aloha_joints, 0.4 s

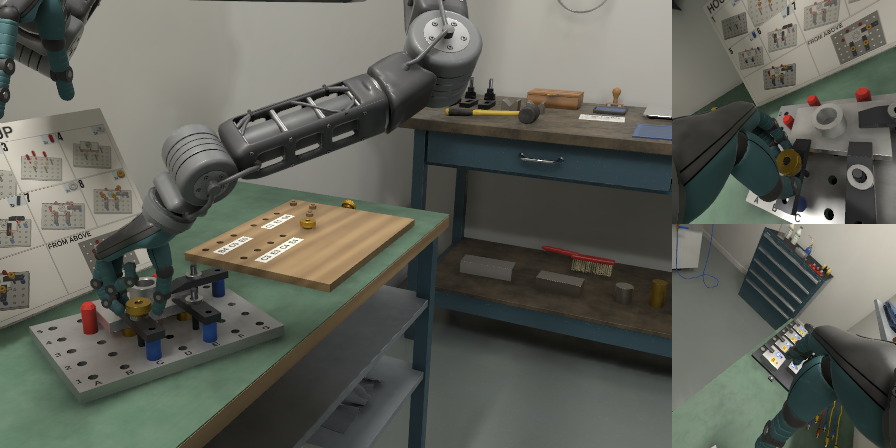R joints 47 7 -38 89 12 -93 37, 635 -47 371, 0 0 -100, 100 0 0, 96, tips 15 -12 123, 21 106 124, 4 106 125, -13 107 122. L joints 45 17 -75 69 78 -49 -52, 483 -38 82, 0 1 -100, 0 100 1, 34, tips 17 -23 124, 24 -73 126, 6 -72 126, -10 -41 57. Torso joints 552. Base. Camera 1220 390 471, -92 -21 -32, -22 97 1
[0.789, 0.290, -1.307, 1.205, 1.368, -0.861, -0.907, 0.36, 0.017, -0.023, 0.124, 0.024, -0.073, 0.126, 0.006, -0.072, 0.126, -0.010, -0.041, 0.057, 0.827, 0.126, -0.655, 1.554, 0.210, -1.622, 0.647, 1.00, 0.015, -0.012, 0.123, 0.021, 0.106, 0.124, 0.004, 0.106, 0.125, -0.013, 0.107, 0.122, 0.552, 0.000, 0.000, 0.000]

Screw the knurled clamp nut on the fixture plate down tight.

[0.601, 0.343, -1.203, 1.457, 0.609, -0.793, 0.120, 0.37, 0.015, -0.021, 0.124, 0.024, -0.072, 0.126, 0.006, -0.072, 0.126, -0.010, -0.040, 0.063, 0.826, 0.127, -0.656, 1.555, 0.210, -1.622, 0.647, 1.00, 0.015, -0.012, 0.123, 0.021, 0.106, 0.124, 0.004, 0.106, 0.125, -0.013, 0.107, 0.122, 0.552, 0.000, 0.000, 0.000]
